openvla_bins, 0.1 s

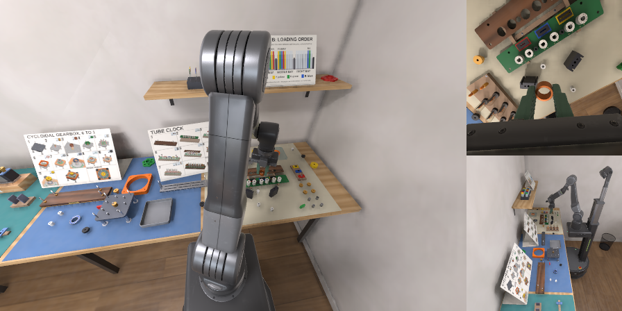R 138 79 746, 0 75 66, 95 20 -24, 25. Base. Head -9 41. Camera 723, 0 -75 -66

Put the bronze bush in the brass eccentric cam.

111 130 126 128 126 126 1 128 128 128 128 128
